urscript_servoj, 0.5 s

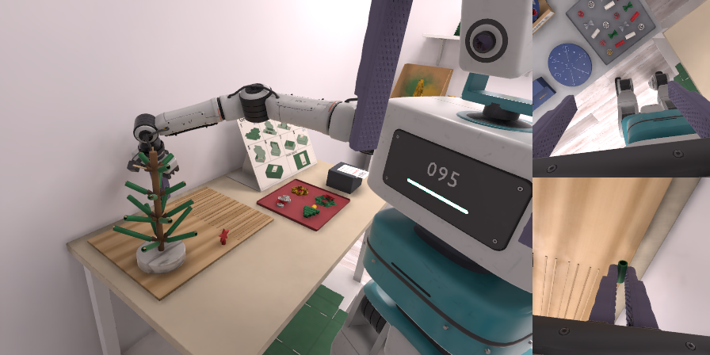R joints 91 64 -113 51 -93 78 129, 435 -680 66, -15 -28 -95, 66 -75 11, 11. L joints 158 22 -118 82 150 -104 52, 352 121 502, 0 0 -100, 0 -100 0, 128. Torso joints 376. Base. Camera 544 249 581, -41 -80 -43, -91 42 8
servoj([1.5829, 1.1170, -1.9758, 0.8840, -1.6300, 1.3611, 2.2441]) # right
rq_move(232) # right
servoj([2.7644, 0.3814, -2.0620, 1.4361, 2.6141, -1.8198, 0.9028]) # left
rq_move(0) # left
set_torso([0.376])
set_base([0.000, 0.000, 0.0000])

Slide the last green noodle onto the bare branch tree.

servoj([1.7340, 0.9787, -1.8430, 0.7294, -1.4718, 1.6559, 2.2118]) # right
rq_move(255) # right
set_base([0.000, 0.000, 0.0001])
